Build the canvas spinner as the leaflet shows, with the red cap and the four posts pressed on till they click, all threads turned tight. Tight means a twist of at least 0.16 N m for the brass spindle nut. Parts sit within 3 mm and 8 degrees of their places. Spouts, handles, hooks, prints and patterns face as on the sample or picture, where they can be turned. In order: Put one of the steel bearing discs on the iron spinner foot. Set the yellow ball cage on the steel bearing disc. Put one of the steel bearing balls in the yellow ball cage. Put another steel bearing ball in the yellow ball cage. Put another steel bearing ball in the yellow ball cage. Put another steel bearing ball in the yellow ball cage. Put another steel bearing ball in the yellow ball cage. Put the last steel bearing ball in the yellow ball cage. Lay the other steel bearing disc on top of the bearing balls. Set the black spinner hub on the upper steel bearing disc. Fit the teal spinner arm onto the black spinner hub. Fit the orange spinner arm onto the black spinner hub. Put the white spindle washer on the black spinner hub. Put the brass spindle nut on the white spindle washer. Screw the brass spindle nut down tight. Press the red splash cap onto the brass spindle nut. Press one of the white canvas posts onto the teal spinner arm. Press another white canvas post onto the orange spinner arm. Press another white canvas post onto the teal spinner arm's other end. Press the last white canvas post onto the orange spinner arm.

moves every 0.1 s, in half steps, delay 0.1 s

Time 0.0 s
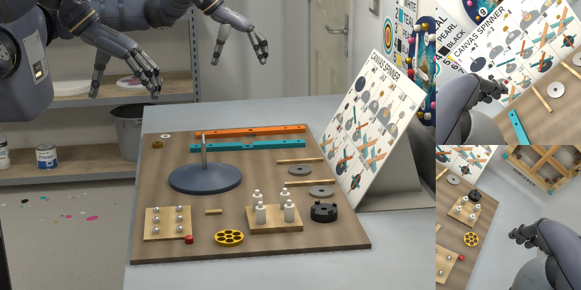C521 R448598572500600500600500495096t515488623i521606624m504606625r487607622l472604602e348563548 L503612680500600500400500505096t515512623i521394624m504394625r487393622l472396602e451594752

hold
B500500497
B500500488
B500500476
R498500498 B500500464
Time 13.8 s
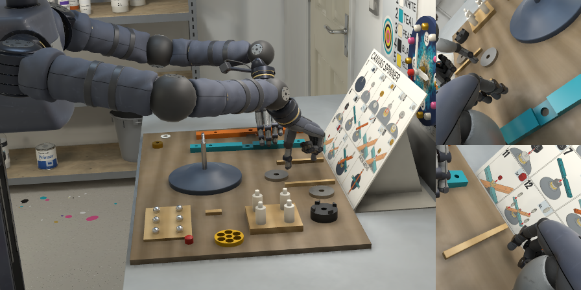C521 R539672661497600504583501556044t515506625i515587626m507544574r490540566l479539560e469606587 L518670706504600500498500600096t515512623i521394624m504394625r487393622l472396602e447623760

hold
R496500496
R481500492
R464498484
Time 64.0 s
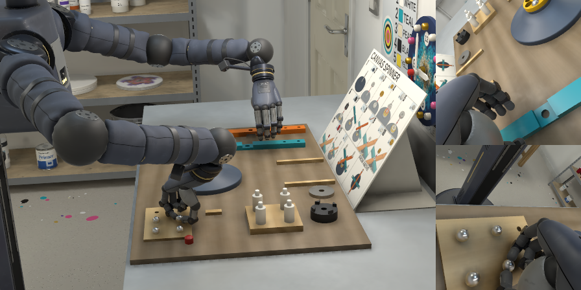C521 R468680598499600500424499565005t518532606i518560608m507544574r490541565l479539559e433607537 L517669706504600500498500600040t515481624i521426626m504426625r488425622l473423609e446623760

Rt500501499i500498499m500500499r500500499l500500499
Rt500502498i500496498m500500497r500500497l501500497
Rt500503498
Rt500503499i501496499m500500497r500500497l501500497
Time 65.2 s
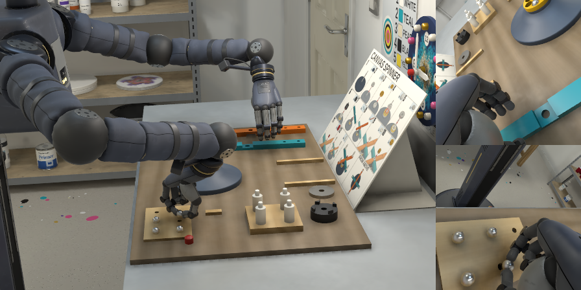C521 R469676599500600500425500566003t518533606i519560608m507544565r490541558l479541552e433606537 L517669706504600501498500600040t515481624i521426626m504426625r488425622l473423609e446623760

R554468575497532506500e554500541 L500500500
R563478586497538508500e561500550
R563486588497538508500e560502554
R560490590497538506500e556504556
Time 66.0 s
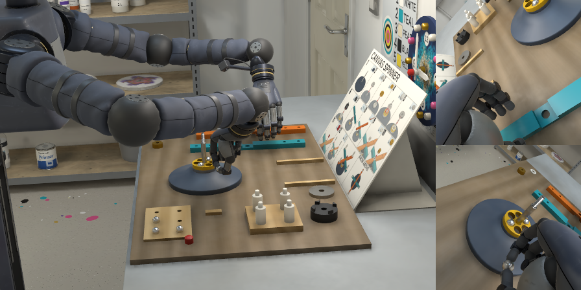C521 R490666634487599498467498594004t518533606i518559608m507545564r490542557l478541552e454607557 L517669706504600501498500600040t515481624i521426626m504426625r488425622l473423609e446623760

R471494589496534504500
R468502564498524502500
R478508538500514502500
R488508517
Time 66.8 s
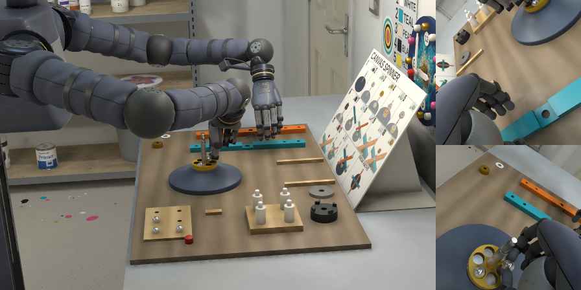C521 R485666655482598499492500600004t518533606i518559608m507545564r490542557l478541552e459606564 L517669706504600500498500600040t515481624i521426626m504426625r488425622l473423609e446623760

R500512498
R500512500
R500508500t500501499i501497498
R500504500t500501500i500499500
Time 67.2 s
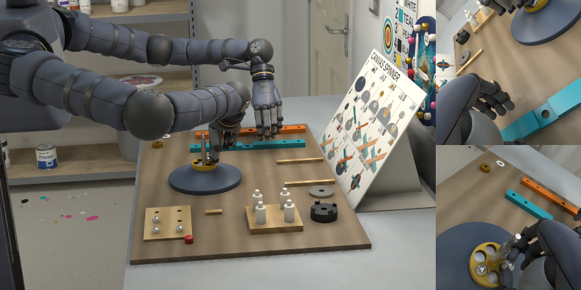C521 R485668655482598499492500600004t518533606i518559608m507545564r490542557l478541552e459607564 L517669706504600500498500600040t515481624i521426626m504426625r488425622l473423609e446623760

R500502500t500499500i500501500
Rt500498500i500502500
Rt500496500i500503500
Rt500496500i500503500
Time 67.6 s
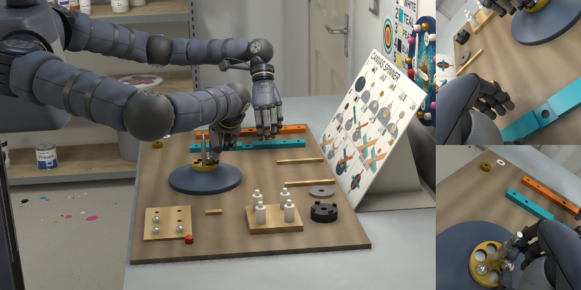C521 R485668655482598499492500600006t518532606i518561608m507545564r490542557l478541552e459608564 L517669706504600500498500600040t515481624i521426626m504426625r488425622l473423609e446623760

Rt500498500i499504500m500499503r500500502l500500502
Rm500499506r500499504l500500503
Ri500501499m500500506l501498505
Rm500500506l500499503
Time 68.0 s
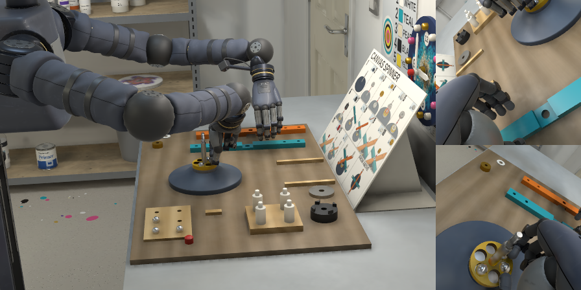C521 R485668655482598499492500600011t518528606i517565608m507544567r490542560l478541554e459608564 L517669706504600500498500600040t515481624i521426626m504426625r488425622l473423609e446623760

Rr500500502
Rm500500503r500500502l500500502
Rr500500502
R498496500r500500502
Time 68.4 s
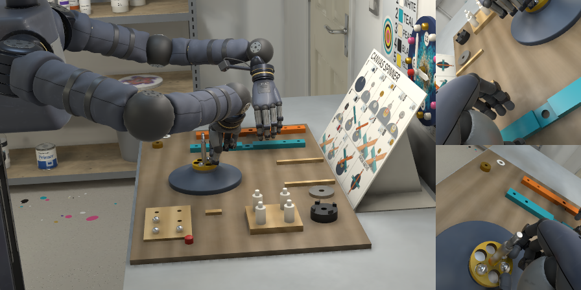C521 R485668655482598499492500600011t518528606i518565607m507544573r490541563l478540558e459608564 L517669706504600500498500600040t515481624i521426626m504426625r488425622l473423609e446623760

R498478500r500500502l501499501
R500454500
R500426500500490498500e506460499
R498406498502480496500t499498500i499502500r500499501
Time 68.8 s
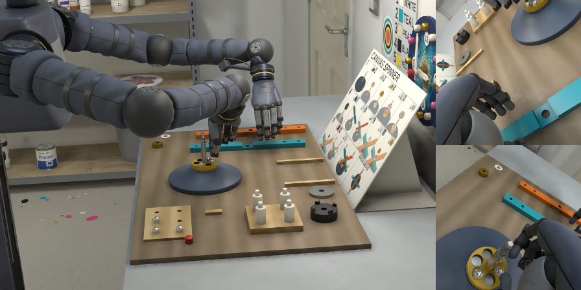C521 R485662655483598499491500600011t518528606i518565607m507544574r490541565l479539559e459606564 L517669706504600500498500600040t515481624i521426626m504426625r488425622l473423609e446623760

R491402487504474496500
R483420468504474496500t500499500
R470464441502474496500
R457510420502474496500e460502444
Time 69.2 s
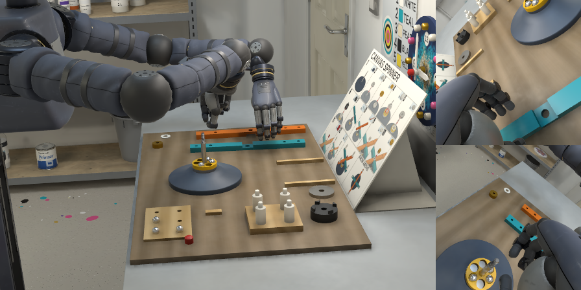C521 R482643650487599498473498596013t517527606i517567608m507544574r490540566l479539559e459598562 L517669706504600500498500600040t515481624i521426626m504426625r488425622l473423609e446623760

R454534410504474496500e449512437
R454538410504472496500e445516439
R453538412502472496500e444514444
R453538414502474496500e442508448
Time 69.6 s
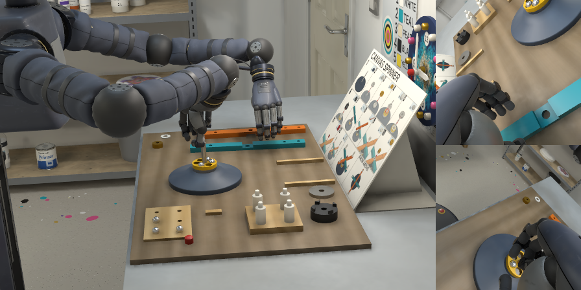C521 R473650631492600498454498589013t517527606i517567608m507544574r490540566l479539559e448600549 L517669706504600500498500600040t515481624i521426626m504426625r488425622l473423609e446623760

R455538414502474496500
R455538412501474494500
R455536412501474494500
R457538414502474496500
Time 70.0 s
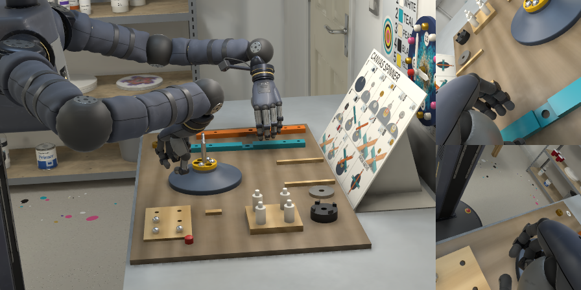C521 R463658612497600499437499578013t517527606i517567608m507544574r490540566l479539559e435601538 L517669706504600500498500600040t515481624i521426626m504426625r488425622l473423609e446623760

R462546424502474496500
R467554437502478496500
R480552462500486498500
R492542485
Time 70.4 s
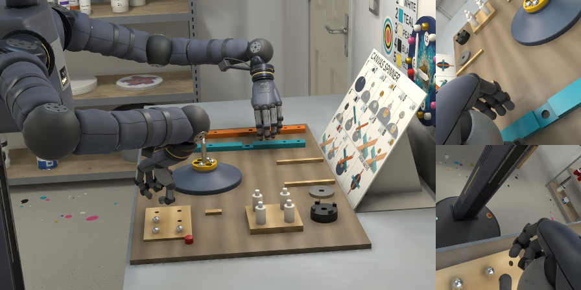C521 R455669596500600500425500566013t517527606i517567608m507544574r490540566l479539559e422602531 L517669706504600500498500600040t515481624i521426626m504426625r488425622l473423609e446623760

R500522498
R500506500
hold
hold
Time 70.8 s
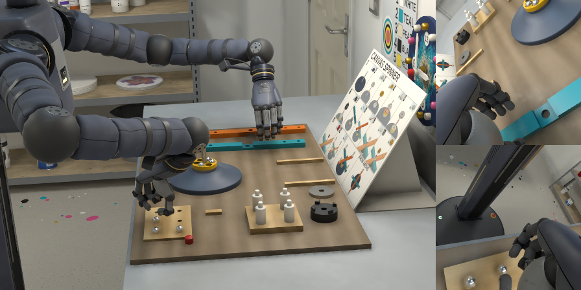C521 R455673595500600500424500565013t517527606i517567608m507544574r490540566l479539559e422603531 L517669706504600500498500600040t515481624i521426626m504426625r488425622l473423609e446623760

hold
R503516508
R505534512
R503534510e517504508
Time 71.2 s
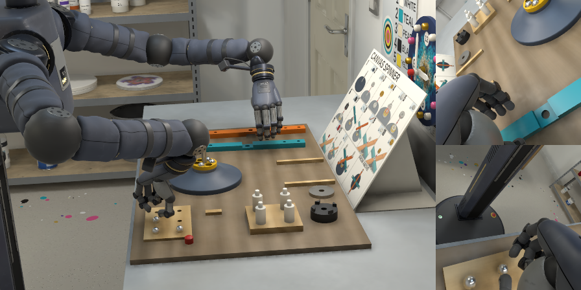C521 R455675596500600500424500565013t517527606i517567608m507544574r490540566l479539559e423604531 L517669706504600501498500600040t515481624i521426626m504426625r488425622l473423609e446623760

R500524504e508500503
R500512500
hold
hold
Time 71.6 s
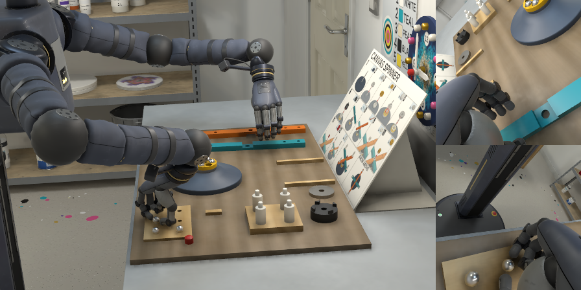C521 R455680597500600500424500565013t517527606i517567607m507544574r490540566l479539559e425605532 L517669706504600500498500600040t515481624i521426626m504426625r488425622l473423609e446623760

Rt500504500i500496501
Rt500505500
Ri500495500
Ri500495500
Rt500501500i500495500
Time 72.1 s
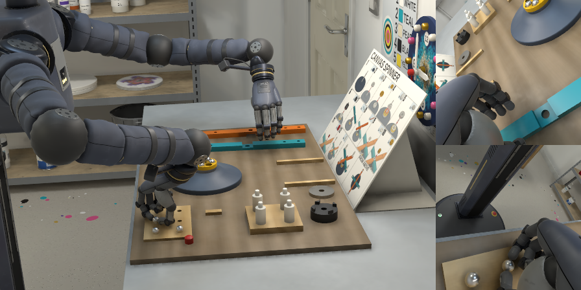C521 R455680597500600500424500565007t517531606i518563608m507544574r490540566l479539559e425605532 L517669706504600500498500600040t515481624i521426626m504426625r488425622l473423609e446623760

Rt500502500i500495500
Rt500499499i500499499
Rt501502498i501498498m500500498r500501498l500500498
Rm500500497r500500497l501500497
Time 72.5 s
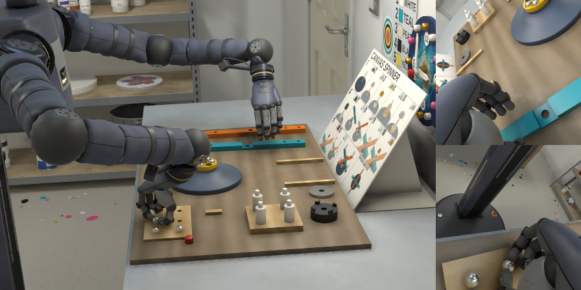C521 R455680597500600500424500565005t517532607i518560608m507544574r490540566l479539559e425605532 L517669706504600500498500600040t515481624i521426626m504426625r488425622l473423609e446623760

Rt500503499i500497499m500500497r500500497
Ri500496499m500500497r500500497l501501497
Rm500500497r500500497
Rt500502499m500500497r500500497l500500498
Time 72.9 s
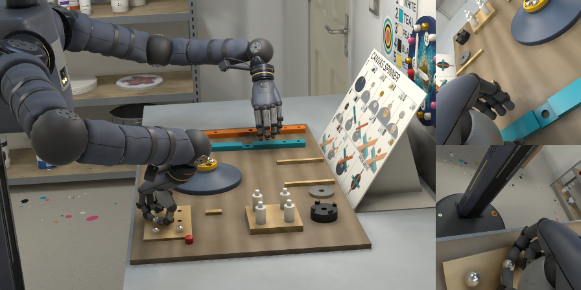C521 R455680597500600500424500565004t518533606i518560607m507544570r490540562l479539556e425605532 L517669706504600500498500600040t515481624i521426626m504426625r488425622l473423609e446623760

R500500500m500500497r500500497l500500498
R500492500
R500484502m500500497r500501498l500501499
R503468512502502498500
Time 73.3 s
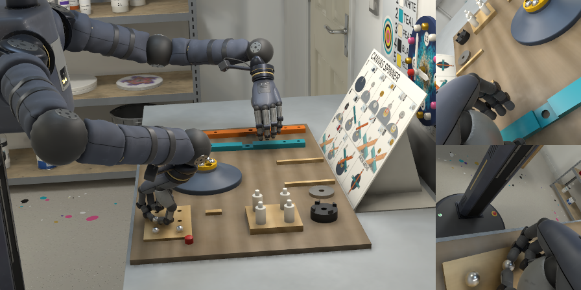C521 R455679597500600500424500565003t518533606i518560607m507544567r490540559l479540553e425605532 L517669706504600500498500600040t515481624i521426626m504426625r488425622l473423609e446623760

R508456523505506493500
R514458539510512485500
R518466552514516478500m500501500r500502499l500501499
R521476562515518474500
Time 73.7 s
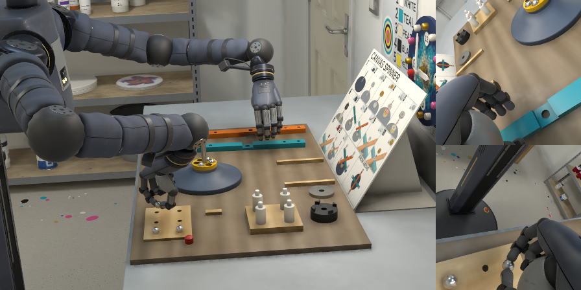C521 R457671602506600504427502569003t518533606i518560607m507544564r490541558l478541553e423603531 L517669706504600500498500600040t515481624i521426626m504426625r488425622l473423609e446623760

R521484566517520474500
R523490568517520474500
R523492568517520474500
R523494568517520474500
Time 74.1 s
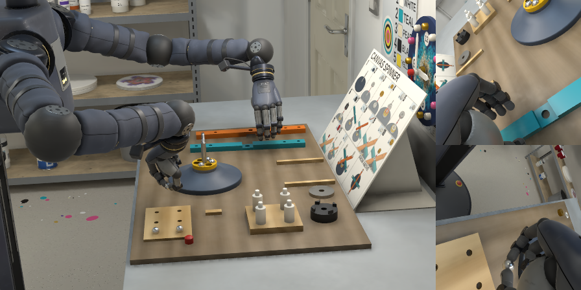C521 R463667616526596513439506579004t518533606i518560607m507545564r490543557l478542552e423603531 L517669706504600500498500600040t515481624i521426626m504426625r488425622l473423609e446623760

R521494568517520474500e515508508
R521492568517518472500e519508510
R523492568517518472500
R523494568517520474500
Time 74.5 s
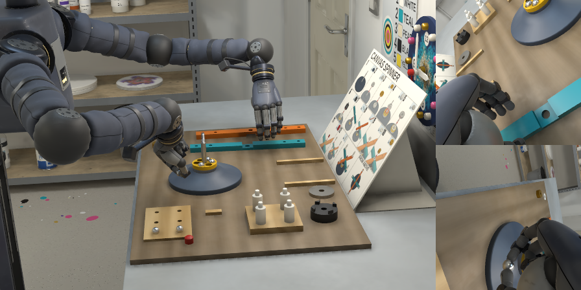C521 R469665631546587519452506588004t518533606i518560607m507545564r490543557l478542552e427605533 L517668706504600501498500600040t515481624i521426626m504426625r488425622l473423609e446623760

R521496568517520474500
R521496570517518474500
R523496568515518474500
R518502552512514481500
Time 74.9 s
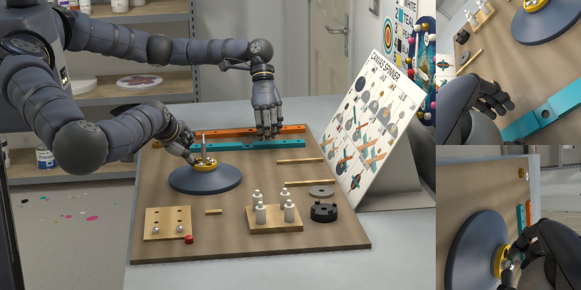C521 R474664646564574521466503594004t518533606i518560607m507545564r490543557l478542552e433614539 L517669706504600501498500600040t515481624i521426626m504426625r488425622l473423609e446623760

R511508533507510489500
R508508515503504494500
hold
hold
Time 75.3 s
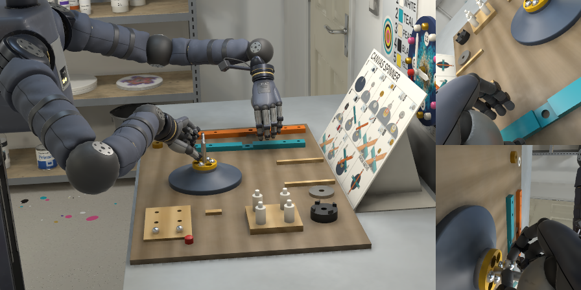C521 R478664655572566520473500596004t518533606i518560607m507545564r490543557l478542552e435625545 L517669706504600500498500600040t515481624i521426626m504426625r488425622l473423609e446623760

hold
R500506502
R500512502
R498514502
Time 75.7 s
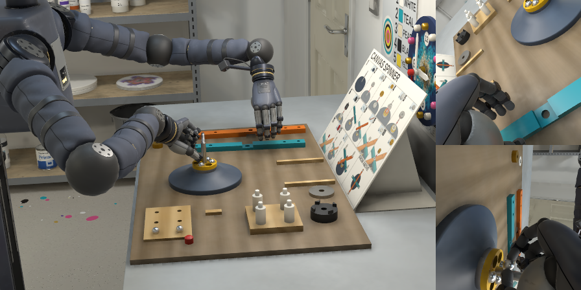C521 R478665655573566520473500596004t518533606i518560607m507545564r490543557l478542552e435625545 L517669706504600500498500600040t515481624i521426626m504426625r488425622l473423609e446623760

R498512500t500501500
Ri500499500
Rt500499500i500501500
Rt500498500i500502500
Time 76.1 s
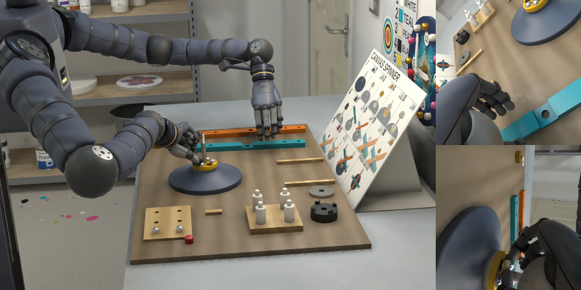C521 R478667655573566520473500596004t518533606i518560608m507545564r490543557l478542552e434626545 L517669706504600500498500600040t515481624i521426626m504426625r488425622l473423609e446623760

Rt500496500i500503500
Ri500503500
Rt500498500
hold
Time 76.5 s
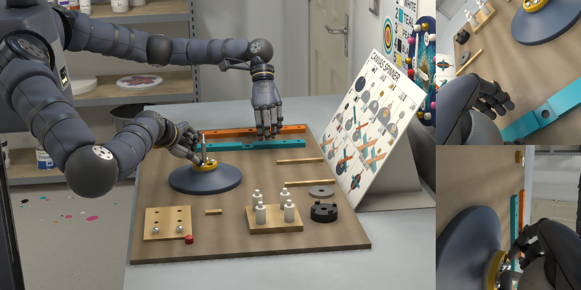C521 R478667655573566520473500596010t518529606i518564608m507545564r490543557l478542552e434626545 L517669706504600500498500600040t515481624i521426626m504426625r488425622l473423609e446623760

hold
Rm500499505r500498503l500498504
Ri500501500m500499507r500498504l500499503
Rm499499507r500497504l500500503
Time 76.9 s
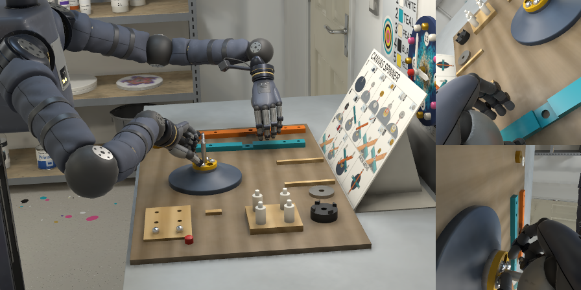C521 R478667655573566520473500596010t518529606i518564608m507544567r490541559l478540554e434626545 L517669706504600500498500600040t515481624i521426626m504426625r488425622l473423609e446623760

Rm499500504r500498503l500500503
R500498498m500500503r500499503l500500502
R499488490498500502500l500500502
R497478474497498506500t499498500i499502500m500500501r500501503l501499502
